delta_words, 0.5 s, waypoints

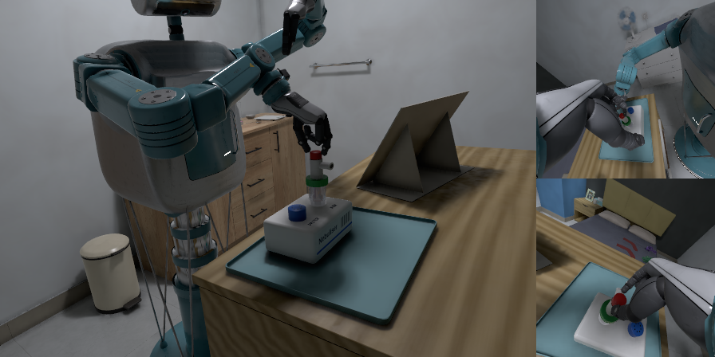R 92 190 772, 18 96 23, 73 2 -68, 18, tips 15 22 124, 15 67 125, 7 44 64. L 50 -30 967, -26 97 4, 15 0 99, 41, tips 15 -8 125, 15 -86 126, 6 -43 74. Base. Camera 406, -3 31 95, 100 8 0

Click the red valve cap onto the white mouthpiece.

R left 1 up 11 away 2 tipnear 12 tipleft 10 close 1t500502500i500501500m500500510 L right 0 open 1t500500500i500500500m500500500 B500500500
